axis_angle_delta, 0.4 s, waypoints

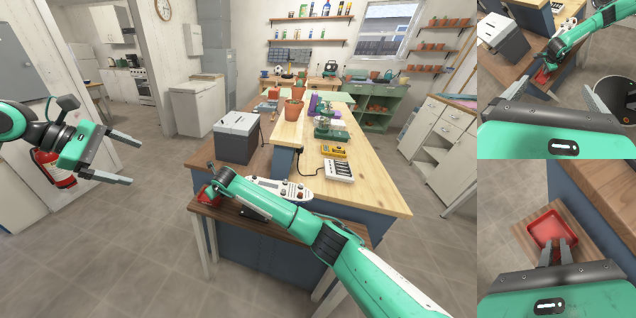R 685 180 61, 47 34 -82, 75 -64 17, 15. L 469 324 373, 41 -64 -65, -91 -26 -32, 110. Base. Camera 143 12 618, 83 9 -55, 11 -99 0

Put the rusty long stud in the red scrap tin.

right position: 1.0 0.7 -3.3; rotation: 0.64 -0.59 -0.49 0.4; gripper: 0.0
left position: 0.0 0.0 0.0
base: 0.0 0.0 0.0
